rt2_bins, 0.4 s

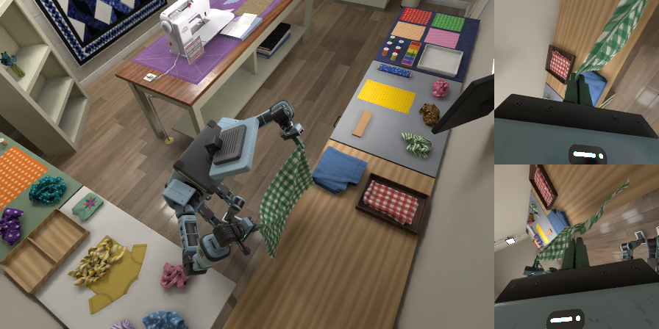R 501 -239 420, 31 64 -71, -29 -64 -71, 2. L 499 255 420, 69 -14 -71, -72 -6 -69, 2. Base. Camera 764 -617 1576, -33 46 -82, 87 49 -8

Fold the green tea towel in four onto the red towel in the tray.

0 128 128 128 128 128 128 252 128 128 128 128 128 128 255 128 128 128
